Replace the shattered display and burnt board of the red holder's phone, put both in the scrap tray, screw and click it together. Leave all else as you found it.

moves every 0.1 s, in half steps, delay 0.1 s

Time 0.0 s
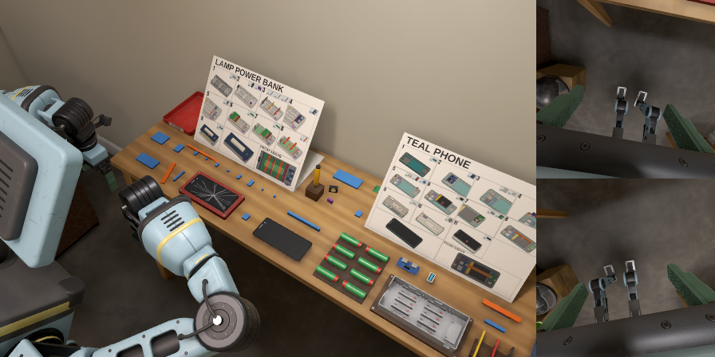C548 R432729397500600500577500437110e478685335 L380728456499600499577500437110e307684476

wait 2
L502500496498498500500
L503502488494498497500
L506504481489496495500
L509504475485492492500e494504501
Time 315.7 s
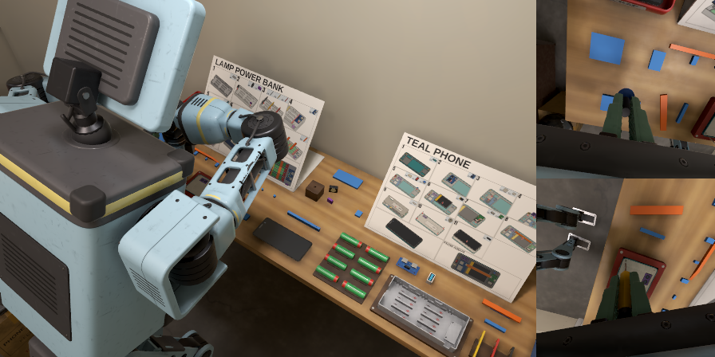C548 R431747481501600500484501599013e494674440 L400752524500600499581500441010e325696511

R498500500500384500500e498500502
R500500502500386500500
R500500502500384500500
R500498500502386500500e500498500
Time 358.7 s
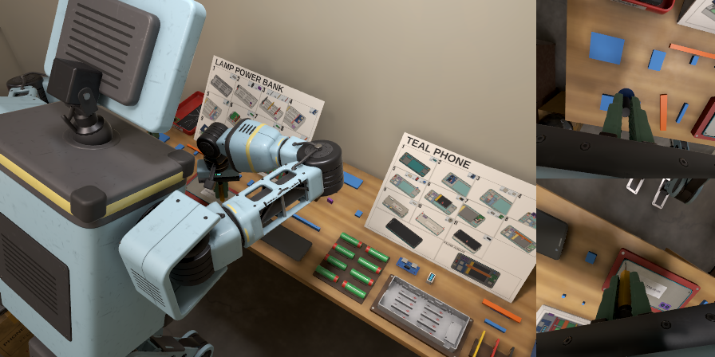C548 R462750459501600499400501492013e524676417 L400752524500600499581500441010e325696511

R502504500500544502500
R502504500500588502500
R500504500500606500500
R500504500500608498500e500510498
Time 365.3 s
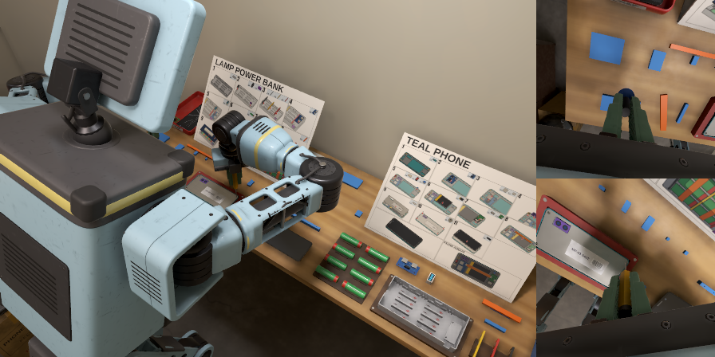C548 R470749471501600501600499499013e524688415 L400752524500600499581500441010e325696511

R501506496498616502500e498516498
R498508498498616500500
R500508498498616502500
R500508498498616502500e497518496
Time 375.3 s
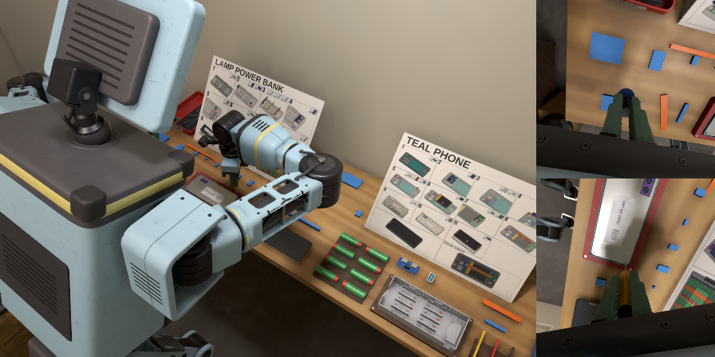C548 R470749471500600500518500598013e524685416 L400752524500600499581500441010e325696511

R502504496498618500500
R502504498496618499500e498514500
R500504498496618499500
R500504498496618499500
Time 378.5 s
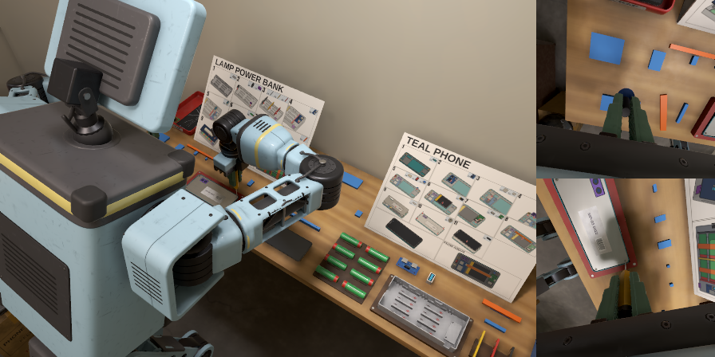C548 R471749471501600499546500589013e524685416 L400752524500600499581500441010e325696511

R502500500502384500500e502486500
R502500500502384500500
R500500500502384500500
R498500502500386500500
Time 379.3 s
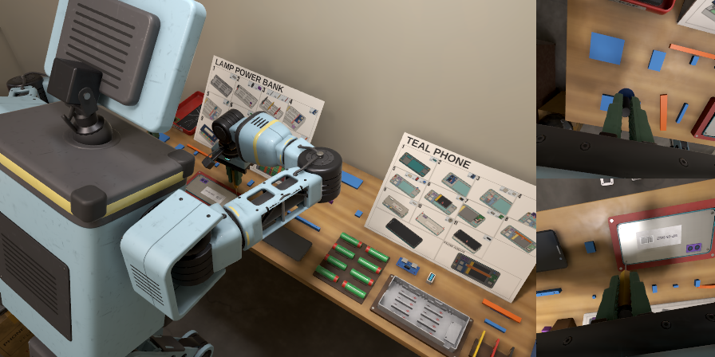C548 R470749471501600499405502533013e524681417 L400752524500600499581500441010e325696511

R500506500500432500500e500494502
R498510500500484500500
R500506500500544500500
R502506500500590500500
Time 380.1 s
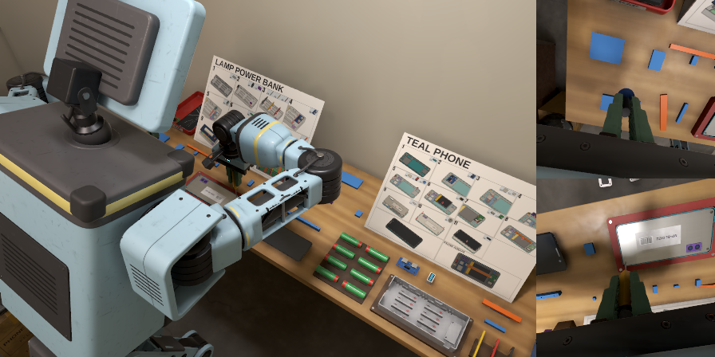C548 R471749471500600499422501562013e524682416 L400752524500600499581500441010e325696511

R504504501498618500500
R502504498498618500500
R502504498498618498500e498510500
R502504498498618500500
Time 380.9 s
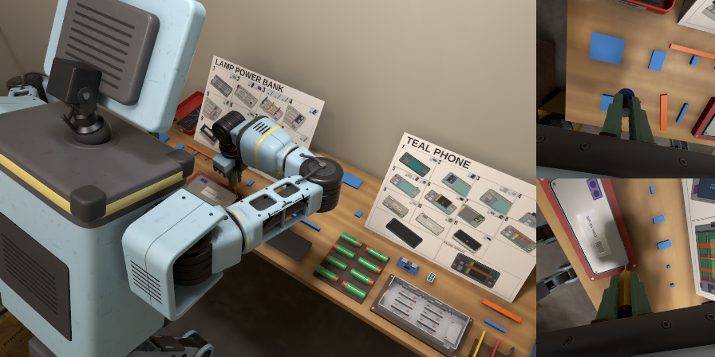C548 R470749471500600501573499568013e524687415 L400752524500600499581500441010e325696511

R501504496498618500500e498514498
R502504496498616502500
R501504496498618502500
R500506498496618499500
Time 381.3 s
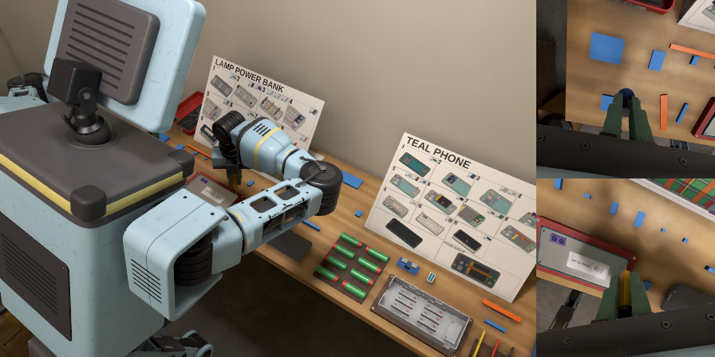C548 R471749471500600500598500478013e523691414 L400752524500600499581500441010e325696511

R500506498496616499500e496516499
R500504498498616502500
R501506496500618502500
R502506498498610502500e497518496
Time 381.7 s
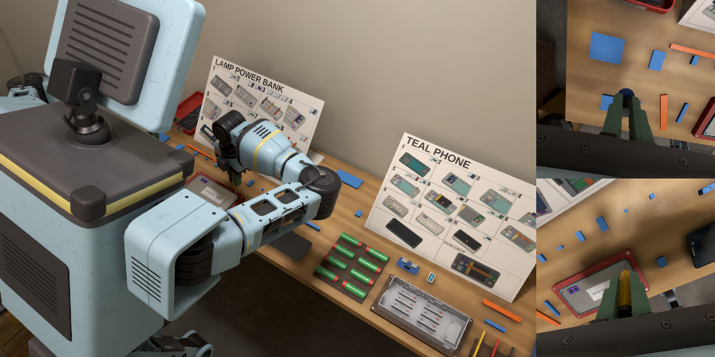C548 R470749471501600500548499412013e523695414 L400752524500600499581500441010e325696511

R500506498498570500500
R500506498498528500500
hold
hold
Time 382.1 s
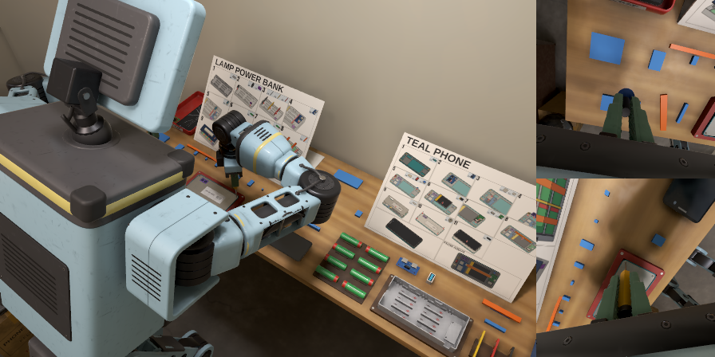C548 R470749471501600500508500400013e522696414 L400752524500600499581500441010e325696511

R500500498
R500496498500494500500
R500496498500454500500
R500498498500410500500
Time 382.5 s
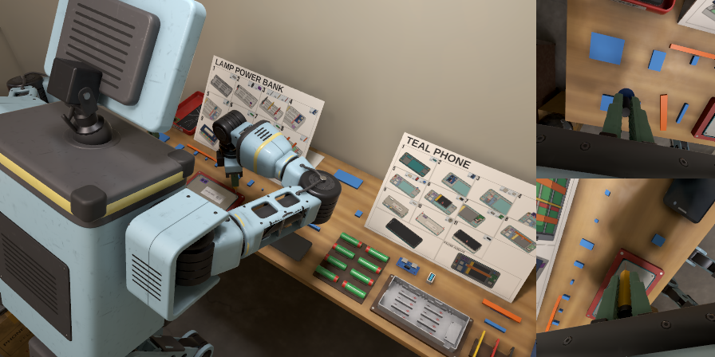C548 R470749471500600500522500402013e523695414 L400752524500600499581500441010e325696511

R500500498500388498500
R500498500500386498500e503476506
R500498500500386498500
R502500500500386500500
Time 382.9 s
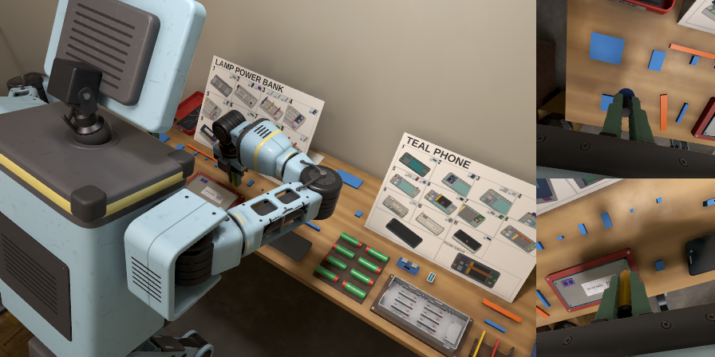C548 R471749471501600500587499451013e523691414 L400752524500600499581500441010e325696511

R500500500500384500500
R500500500500386500500e501480504
R500500500500384500500
R502500502500384500500
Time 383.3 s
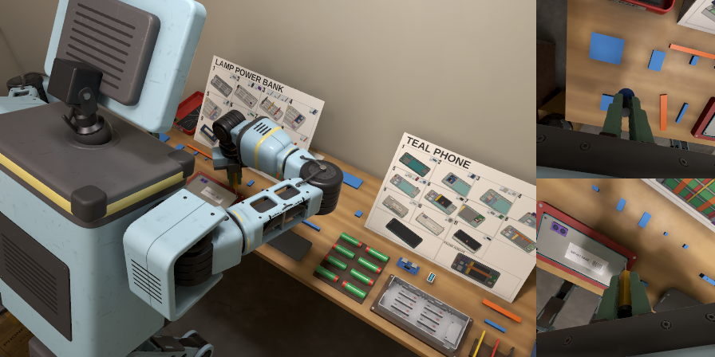C548 R471749471501600499594500534013e524688415 L400752525500600499581500441010e325696511

R502500502500384500500
R500498500502386500500e502482502
R500500500502386500500
R500500500502386498500
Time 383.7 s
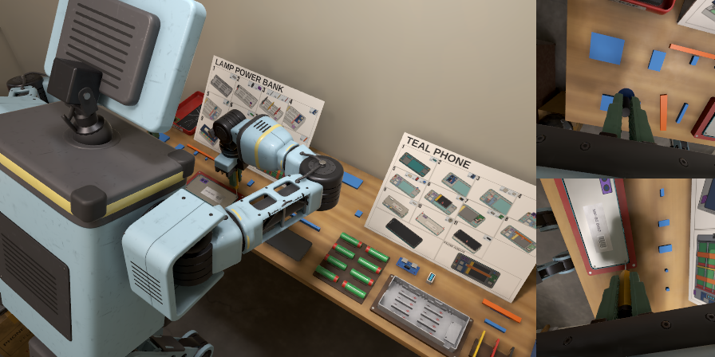C548 R471749471500600499536500593013e524685415 L400752524500600499581500441010e325696511

R498500500500384498500
R500498502500384500500e499486504
R500500502500384500500
R500500500502384500500
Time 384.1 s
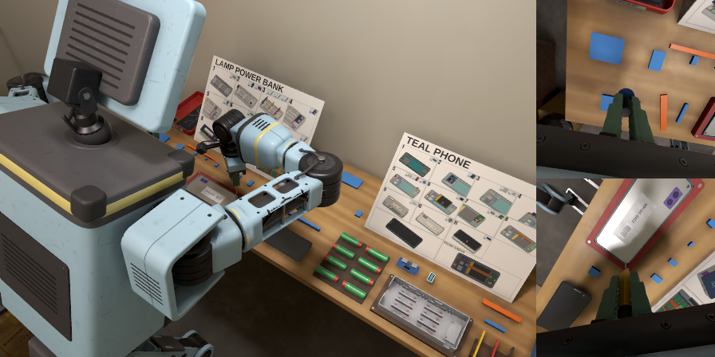C548 R471749471501600499463501593013e524684416 L400752524500600499581500441010e325696511

R500500500502384500500e500488502
R500500502500386500500
R500500502500384500500
R498500500500392500500
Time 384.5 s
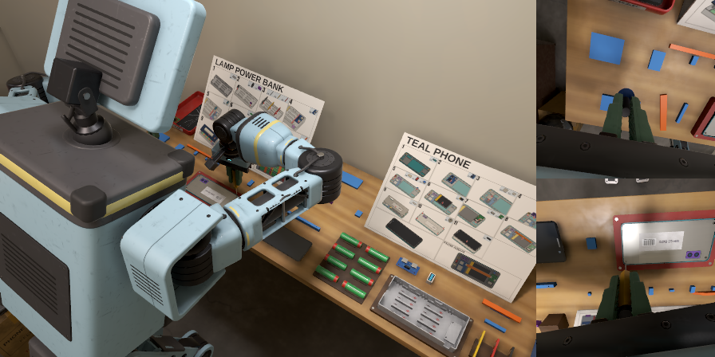C548 R471749471501600499406501533013e524681417 L400752524500600499581500441010e325696511

R500504498502432500500
R500508498502482500500e500498502
R502508500500544500500e500500502
R502506502498592500500e498508500
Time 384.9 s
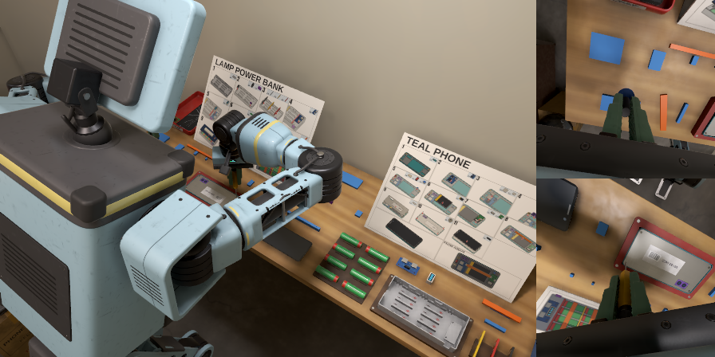C548 R471749471500600500400500498013e524681417 L400752524500600499581500441010e325696511

R502506502498612500500
R502506500500616500500
R502506500500618498500e502512496
R502506498500618498500
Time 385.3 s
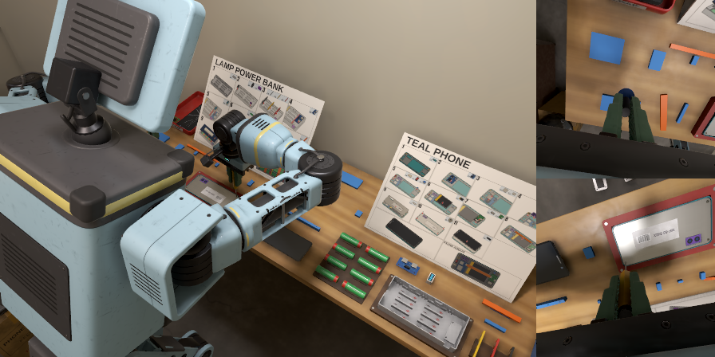C548 R471749471500600499438501578013e524683416 L400752524500600499581500441010e325696511

R504506499498616500500
R504506499498616500500e500512498
R504506499498618500500
R502506498498618498500
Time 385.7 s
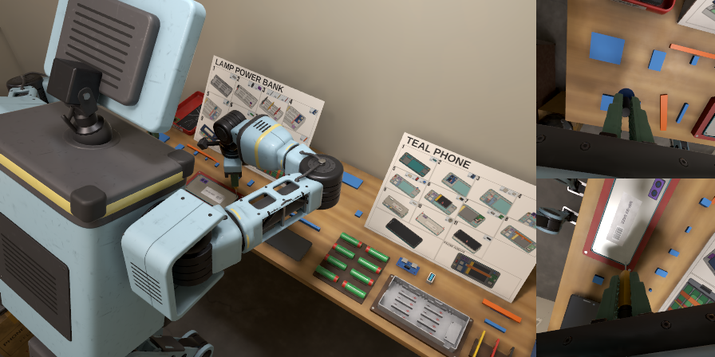C548 R471749471500600500507500600013e524685416 L400752524500600499581500441010e325696511

R502506496498618498500e498512500
R502506496498618500500
R502506498496618499500
R502506496496618499500
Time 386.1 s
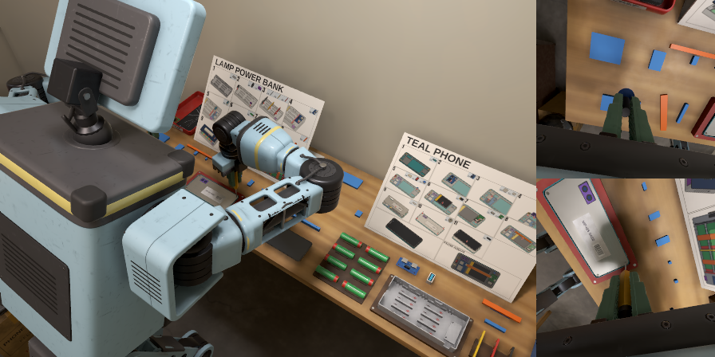C548 R471749471500600501580499560013e524688415 L400752524500600499581500441010e325696511

R501506496498618500500e496514498
R501506496498618500500
R502506496496618501500
R502506498496618501500
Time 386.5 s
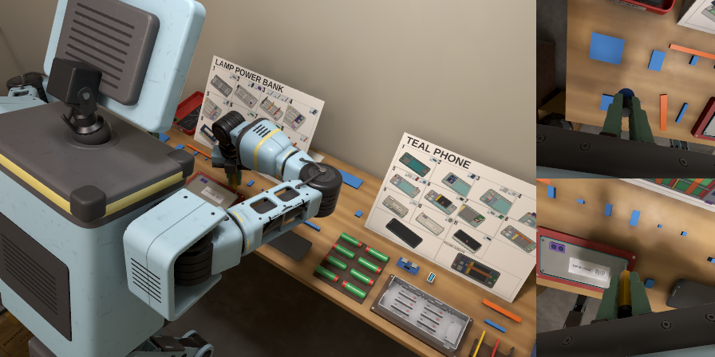C548 R470749471501600501598499478013e523691415 L400752524500600499581500441010e325696511

R501506496498618502500e496518498
R501506496498616500500
R501506496498616502500
R500506498498608502500e494520499
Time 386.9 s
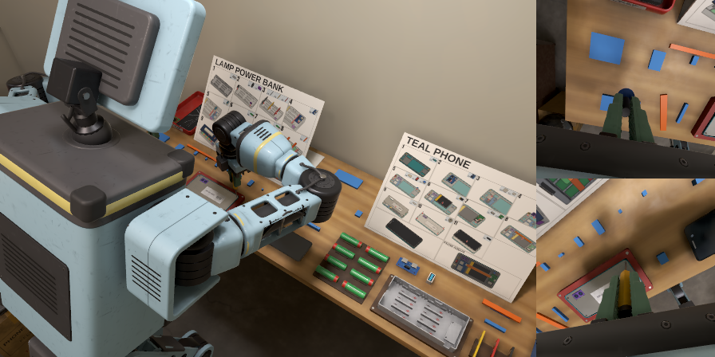C548 R471749471501600500538500408013e522696413 L400752524500600499581500441010e325696511

R500506498498570500500
R500506498498528500500
hold
hold
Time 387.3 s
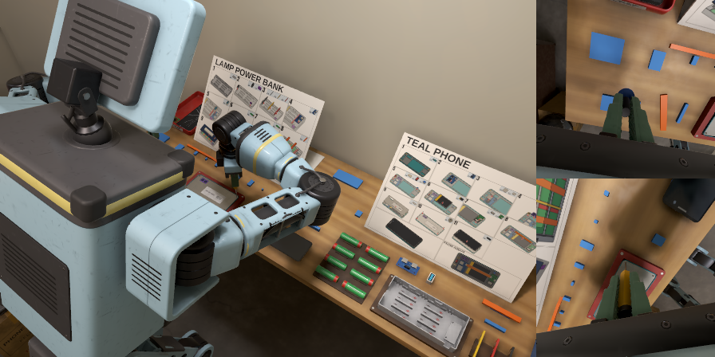C548 R470749471501600500508500400013e522697413 L400752524500600499581500441010e325696511

R500500498
R500496498498494500500
R500496500498454500500
R500498498500410500500
R500500498500388500500e506478503
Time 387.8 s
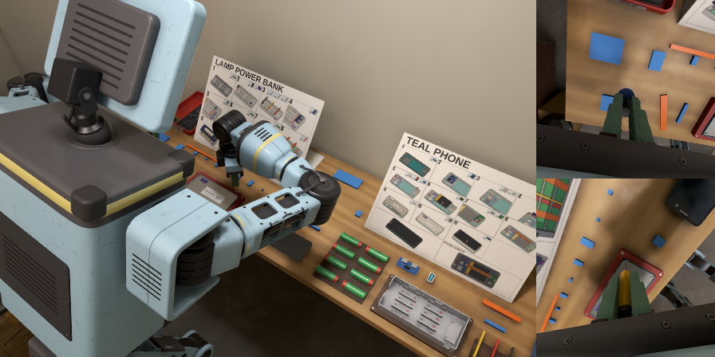C548 R470749471501600499531499405013e522696414 L400752525500600499581500441010e325696511

R502500500500386500500
R502498500500384500500
R498500498500384498500
R498498500502384498500e503478504
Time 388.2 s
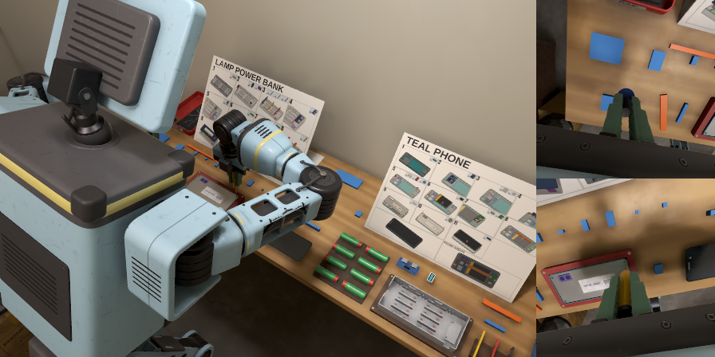C548 R471749471501600499592499461013e523692414 L400752524500600499581500441010e325696511

R500500500500384500500
R502500500500384500500
R502500500500384500500
R502500500500386500500e502482502
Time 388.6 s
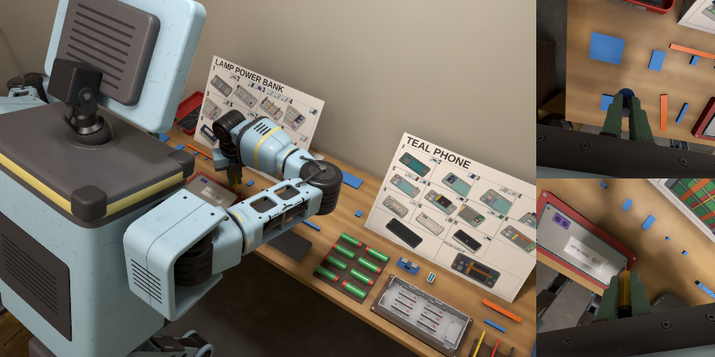C548 R471749471501600499594499534013e524689415 L400752524500600499581500441010e325696511

R500500502500386500500
R500500500502386500500
R500500500502384500500
R502498502500386500500e499484504
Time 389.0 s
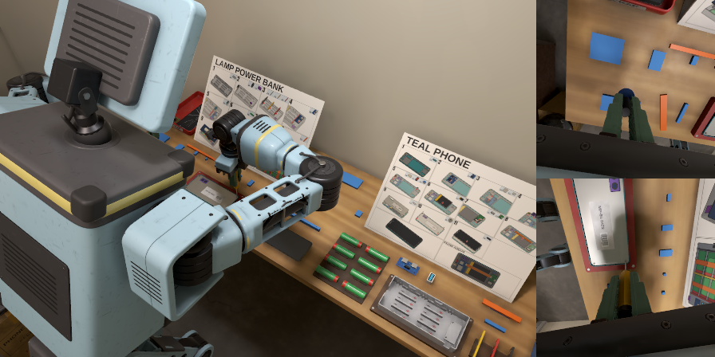C548 R471749471501600499526500597013e524686415 L400752524500600499581500441010e325696511

R500500502500386498500
R500500500502384500500
R498500500500384500500e500488502
R500498502500384500500
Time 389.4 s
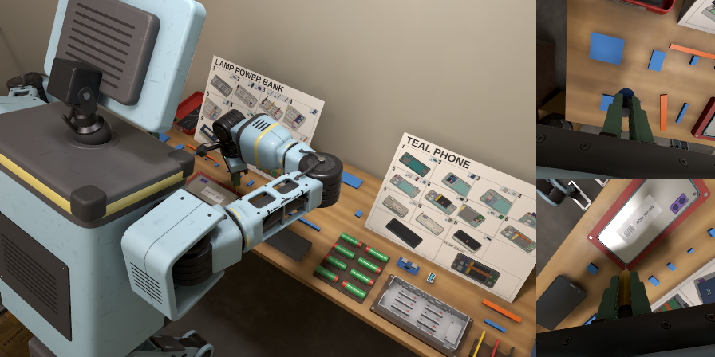C548 R471749471501600499453501588013e524684416 L400752524500600499581500441010e325696511

R500500502502384500500
R498502498502384500500e502488502
R500500500500394500500
R500504500500432500500
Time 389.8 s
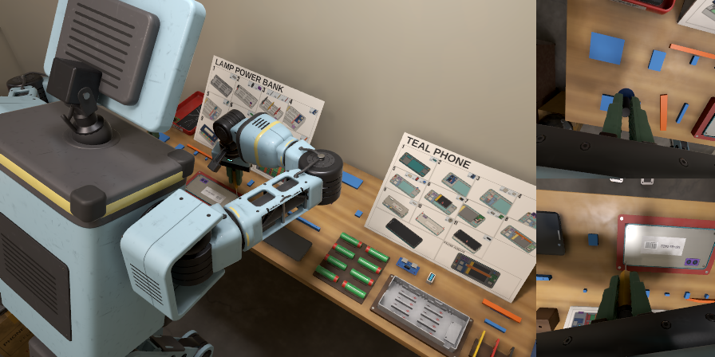C548 R471749471501600500401501512013e524681417 L400752524499600499581500441010e325696511

R500508500
R500508500
hold
hold
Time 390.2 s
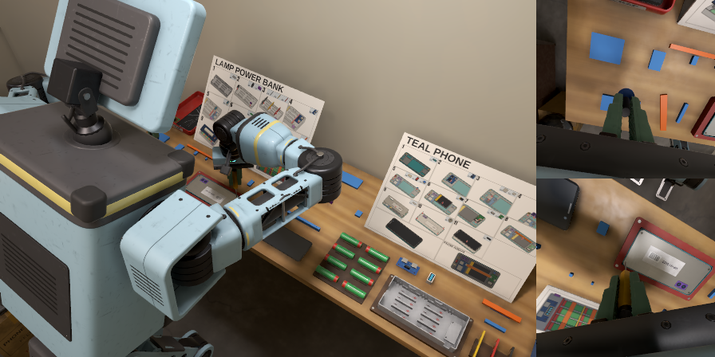C548 R471749471500600499400500492013e524681417 L400752524500600499581500441010e325696511

R502506500500544500500
R502506500500588500500
R502506500500606500500e500508498
R502506500500606498500
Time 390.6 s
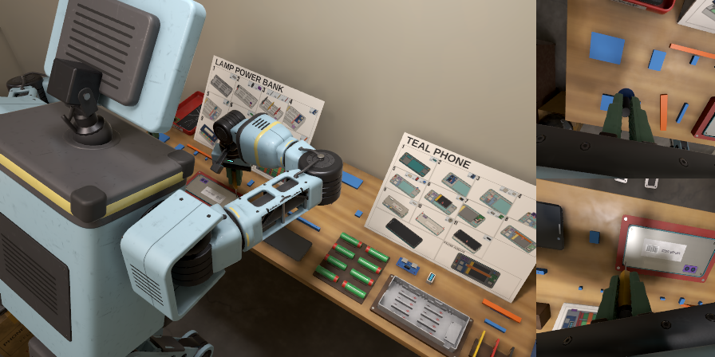C548 R471750471500600499409500541013e524682416 L400752524500600499581500441010e325696511

R502506500498608498500
R504506501498608500500
R504506499500608500500
R502506498500608498500e500508498
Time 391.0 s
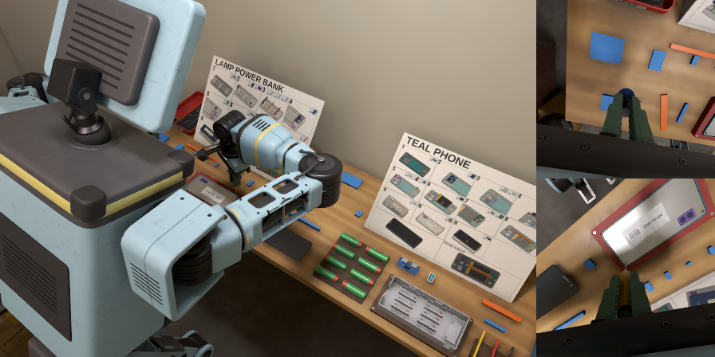C548 R471750471500600499455501589013e524684416 L400752524500600499581500441010e325696511

R502506498498608498500
R504506499496602499500
R504506499498580500500
R504506499498554500500
